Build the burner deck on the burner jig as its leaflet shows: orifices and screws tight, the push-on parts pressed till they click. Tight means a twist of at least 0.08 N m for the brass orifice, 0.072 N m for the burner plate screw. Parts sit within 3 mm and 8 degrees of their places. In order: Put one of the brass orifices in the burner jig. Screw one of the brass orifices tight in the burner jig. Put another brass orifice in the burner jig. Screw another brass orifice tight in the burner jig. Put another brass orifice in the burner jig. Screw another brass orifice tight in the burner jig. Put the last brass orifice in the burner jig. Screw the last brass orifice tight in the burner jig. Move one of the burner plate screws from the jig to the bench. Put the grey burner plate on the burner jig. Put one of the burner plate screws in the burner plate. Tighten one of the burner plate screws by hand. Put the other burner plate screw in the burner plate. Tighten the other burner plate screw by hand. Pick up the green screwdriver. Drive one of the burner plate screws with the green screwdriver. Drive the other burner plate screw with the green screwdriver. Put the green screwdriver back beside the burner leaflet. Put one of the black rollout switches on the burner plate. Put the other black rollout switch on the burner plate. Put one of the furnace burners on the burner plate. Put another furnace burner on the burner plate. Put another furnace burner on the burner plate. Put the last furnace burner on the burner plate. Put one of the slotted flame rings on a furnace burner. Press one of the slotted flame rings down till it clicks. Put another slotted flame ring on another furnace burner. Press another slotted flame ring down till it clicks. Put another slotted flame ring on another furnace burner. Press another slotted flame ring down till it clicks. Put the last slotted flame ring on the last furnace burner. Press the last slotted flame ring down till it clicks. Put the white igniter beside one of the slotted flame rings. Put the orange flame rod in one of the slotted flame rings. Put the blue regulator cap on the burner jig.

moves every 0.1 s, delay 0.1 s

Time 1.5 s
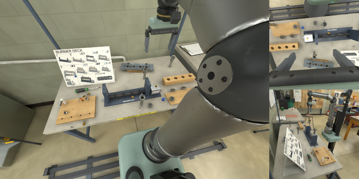C553 R531561358500600500402500479110e535517269

hold
R497496500500499500500
R493489500501497500500
R478491501504492501500
R459500502507485502460
R448510503509480503460
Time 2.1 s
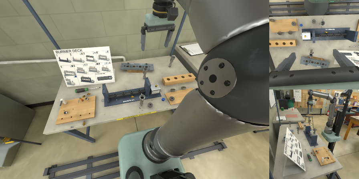C553 R524558358499600504405500470110e535517268

R444518503509478505460
R444523502508478506460
R444526502508479506465
R444529502508480506500
R445530502507480507500
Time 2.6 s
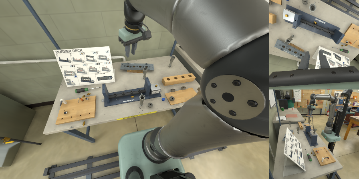C553 R493569359485597517425500434026e535517265

R446530501506479507500
R447531501506480508500
R447533501505480508500
R448533501505480508500
R449533500504481509500
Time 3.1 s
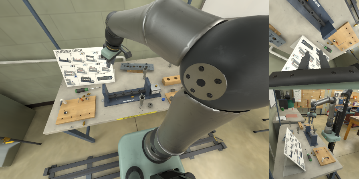C553 R463587360465592517456500410026e530517272

R450534499503481509500
R450536500502481509500
R450536499502482509500
R452537499501482509500
R453538499501482509500
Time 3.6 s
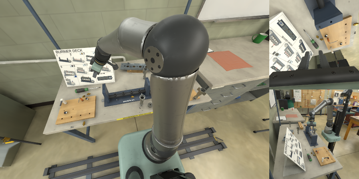C553 R435606358447585505490500400026e519521288

R455540500500483509500
R456541499499484509500
R460542499499485508500
R465543499499487507500
R476538500499491505500e482528531
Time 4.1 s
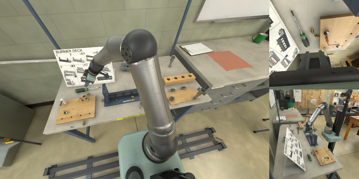C553 R411628357436576485522500402026e505534311

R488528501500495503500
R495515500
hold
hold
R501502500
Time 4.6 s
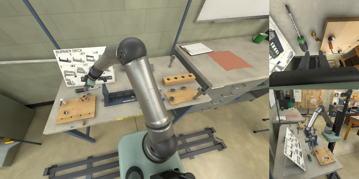C553 R406639357435573481529500404026e500543321

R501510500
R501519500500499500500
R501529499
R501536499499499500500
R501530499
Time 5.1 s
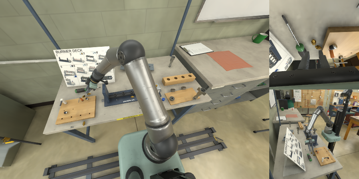C553 R406649357435573480530500404026e499546325

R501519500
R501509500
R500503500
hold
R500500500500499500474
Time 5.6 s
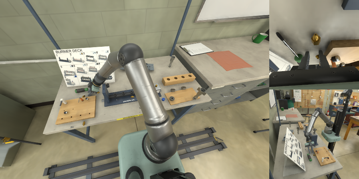C553 R406656357435573479530500405026e498552330

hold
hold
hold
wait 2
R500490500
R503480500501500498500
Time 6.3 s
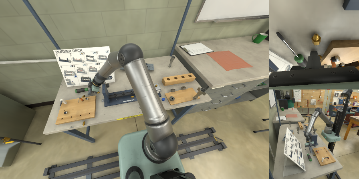C553 R406656357435573479531499405000e498552330

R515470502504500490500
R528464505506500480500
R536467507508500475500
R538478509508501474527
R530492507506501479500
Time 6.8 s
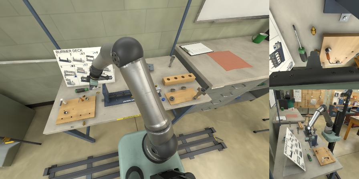C553 R417641359455588486531500405000e496539313

R518503504504500487500
R508505503502500494500
hold
R500501500500500499500
hold
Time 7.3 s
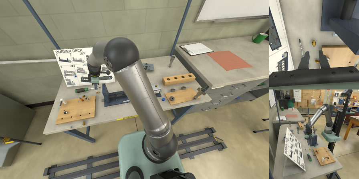C553 R426639361475596492530500405027e493537307

hold
hold
R500509500
R500520499
R499531499e490510507
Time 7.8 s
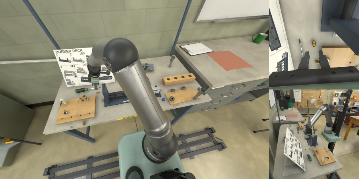C553 R426641361475597492530500405027e492538308

R499536500e488513509
R499530500
R500518500
R500508500
hold
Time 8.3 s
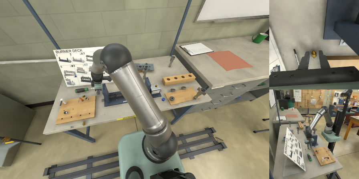C553 R426656360476597492530500405027e487543313

hold
R500500500501500500473
hold
hold
hold
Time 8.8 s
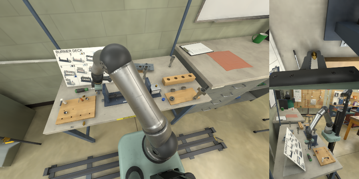C553 R426657361475597493530501405015e487544313

hold
hold
R500490500
R501478500
R507463500501502497500
R514451502502504491500
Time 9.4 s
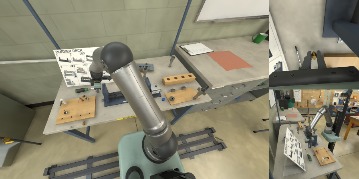C553 R426650361476597493530501405015e489541311

R525446502503506484500
R536451503504508477500
R545458504505510472500
R548466503505512470500
R549473503504512469500e485504490
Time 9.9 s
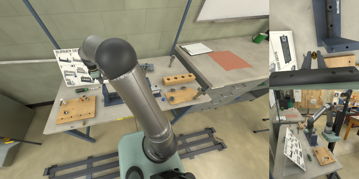C553 R444624362513599502515500401015e491533298

R550479502502512468500
R549485501500512468500
R550489500499512469500
R550494499498512469500
R550499499496512468500
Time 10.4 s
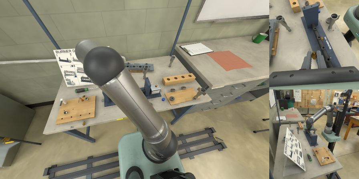C553 R472615363565576495492500400015e484537297

R549507499494512469500
R548516498494511470500e476532520
R543529497494509475500e476535521
R534537496495507481500e480536522
R522534497497504489500e487528516
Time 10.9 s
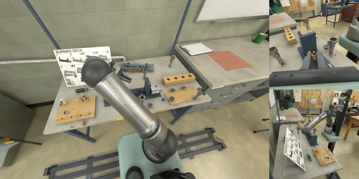C553 R497624362591532474472500404015e472553306

R510524498e493516509
R503512499500500500500
R501504500
hold
hold
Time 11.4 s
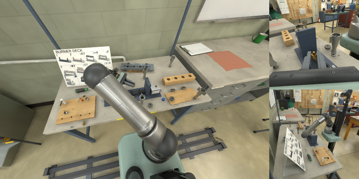C553 R502633362592525471470500405015e468561311

R506502498
R513505495
R520508492
R523511491499501500500
R519511494
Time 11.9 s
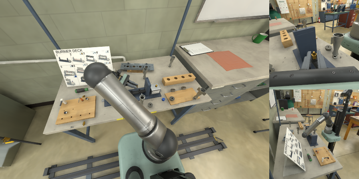C553 R508635359592525471470500405015e469560311

R511511497
R504510498
R501507499
R500504500
hold
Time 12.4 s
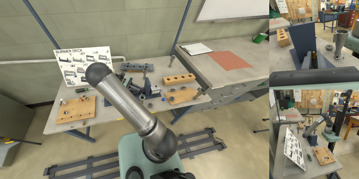C553 R512640358592525470469500405015e469561313

hold
R501501500500500501511
hold
hold
R499500500
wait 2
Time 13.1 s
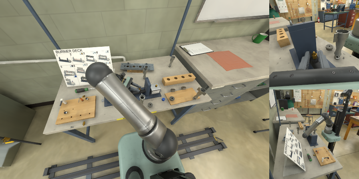C553 R513640358592525470469499405026e469561313

hold
R500500500501498503500
R500499500503496508500
R500499500504494514500
R500499501505493520500
R499499500505491524500
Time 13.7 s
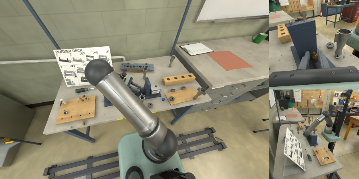C553 R513640358590537476475499403026e473554310

R499499500505490526500
R499500500504490527500
R499500500503490527500
R499500500502491526500
R499500501501491526500
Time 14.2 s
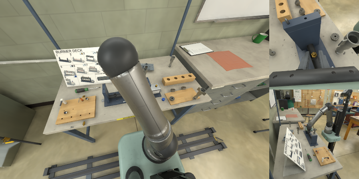C553 R512640358563577495493499400026e495532299

R499501501500490527500
R499501500499490527500
R500501500498491525500
R500500500498492523500
R499500500498494517500
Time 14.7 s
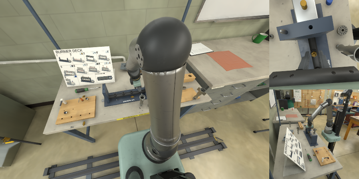C553 R512641358519598501512499401026e517522292

R500500500499496511500
R499500501
hold
hold
hold
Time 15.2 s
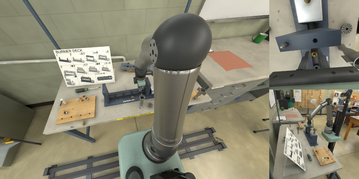C553 R511641358500600500519500402026e522521291

R500502499
R500503499500500501474
R500502499
hold
hold
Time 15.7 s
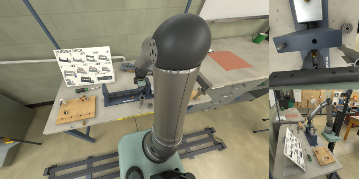C553 R511641358500600501519501402013e522521292

R500501500499502500500
R500501500499515500500
R500501500500530500500
R500501500500541500500e492501499
R500501500500549500500
R500501499500552500500
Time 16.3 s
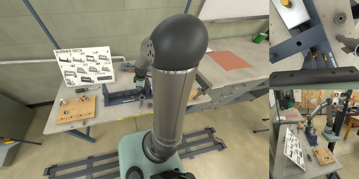C553 R511641358499600500478500402013e520522292

R500501499499552500500
R500501499499552500500
R500501499500553500500
R500501499500553500500
R500501499499552500500
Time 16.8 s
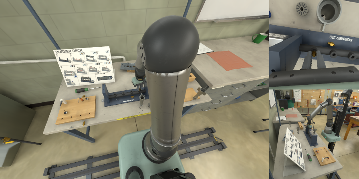C553 R511641358500600501406500466013e517522291

R500501499499552500500e488502499
R500501499500553500500
R500501499500552500500
R500501499500552500500
R500500499500552500500
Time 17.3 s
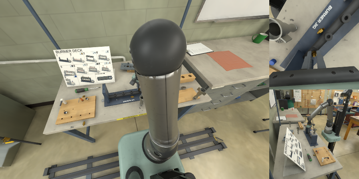C553 R511641358500600500421500561013e512523290

R500500499500552500500e484504498
R500500499500553500500
R500500499500552500500
R500500500500552500500
R500500500500553500500e477508498
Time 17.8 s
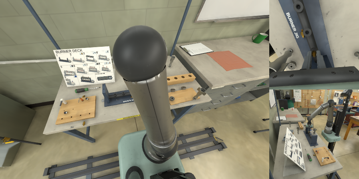C553 R511641358500600500509500600013e504525289

R500500500500552500500
R500500500500552500500
R500500500500552500500
R500500500500550500500
R500500500500545500500
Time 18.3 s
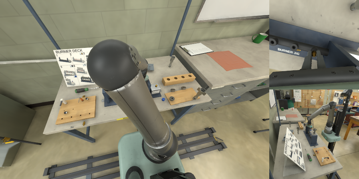C553 R511642358500600500589500545013e491530287

R500500500500536499500
R500500500500520499500
R500500500500506500500
hold
hold
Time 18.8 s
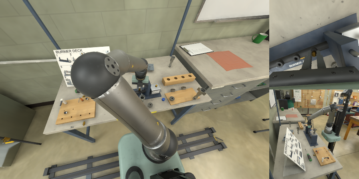C553 R511642358500600500600500492013e482535287

R500500500500500500510
R500500500500500500509
hold
hold
R500500500500492500500
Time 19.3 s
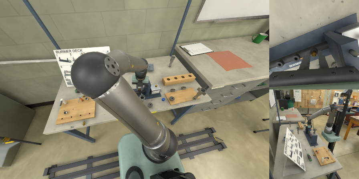C553 R511642358500600500600500492022e482535287

R500500500500478500500
R500500500500465500500
R500500500500456500500
R500500500500451500500
R500500500500449500500
